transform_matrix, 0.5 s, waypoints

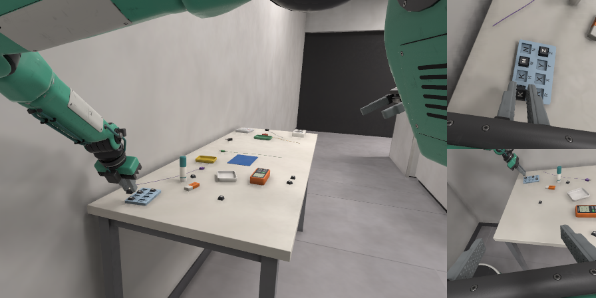R 581 -36 305, -5 87 -48, 100 4 -5, 110. L 580 643 51, 54 -7 -84, -12 -99 0, 16. Base. Camera -178 297 373, 97 8 -24, 9 -100 3
right matrix: 0.023 0.998 -0.055 0.581 0.483 0.036 0.875 -0.036 0.875 -0.047 -0.482 0.305; gripper: 0.110
left matrix: 0.833 -0.120 0.540 0.580 -0.100 -0.993 -0.066 0.643 0.544 0.001 -0.839 0.051; gripper: 0.016
base: 0.000 0.000 0.000

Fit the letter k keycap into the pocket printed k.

right matrix: 0.024 0.998 -0.055 0.582 0.483 0.036 0.875 -0.036 0.876 -0.048 -0.481 0.304
left matrix: 0.833 -0.120 0.540 0.612 -0.100 -0.993 -0.067 0.640 0.544 0.002 -0.839 0.033; gripper: 0.012
